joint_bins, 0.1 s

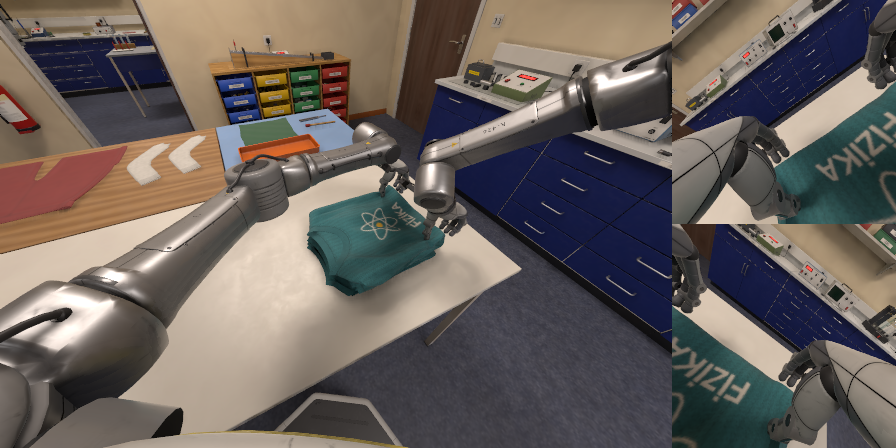R joints 110 47 -125 101 -102 70 -46, 602 -240 893, 0 0 -100, 54 -84 0, 54, tips 13 16 134, 25 86 135, 7 86 135, -12 86 131. L joints 79 12 -66 54 78 -52 -3, 781 -127 892, -1 0 -100, -53 85 0, 54, tips 13 -16 134, 25 -86 135, 6 -85 135, -12 -86 131. Torso joints 680. Base. Head 6 46. Camera 137 6 1380, 69 7 -72, 10 -100 0

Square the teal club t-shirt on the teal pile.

128 128 128 128 128 128 127 132 128 128 128 128 128 128 128 128 128 128 128 128 128 127 128 127 128 128 128 133 128 128 128 128 128 128 128 128 128 128 128 128 128 128 128 128 128 128
